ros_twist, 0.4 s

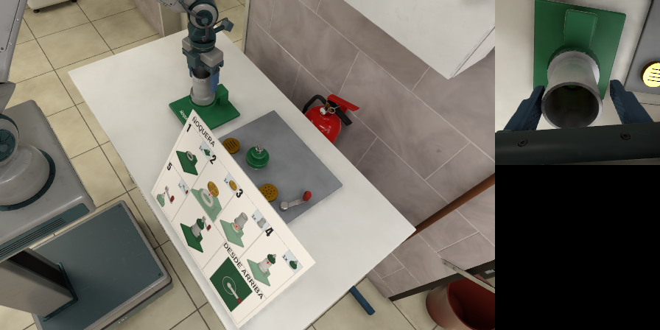R 586 32 151, -1 -1 -100, 22 -98 1, 74. Base. Camera 219 -567 841, 37 37 -85, 80 -60 9

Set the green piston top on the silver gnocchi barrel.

twist: {linear: {x: 0.000, y: 0.001, z: 0.071}, angular: {x: 0.00, y: 0.00, z: 0.18}}
gripper: {position: 0.074}
cmd_vel: {linear: {x: 0.000, y: 0.000}, angular: {z: 0.000}}
